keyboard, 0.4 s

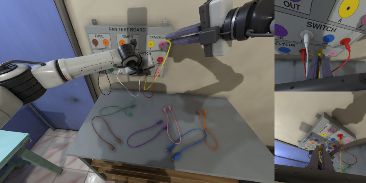R 123 88 403, -54 33 77, 47 88 -5, 11. L 63 296 524, 38 64 66, 90 -42 -11, 10. Base. Head 0 40. Camera 504, 0 64 77, 100 0 0

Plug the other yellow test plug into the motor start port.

R> x11 L> d2 r1 w11 x10
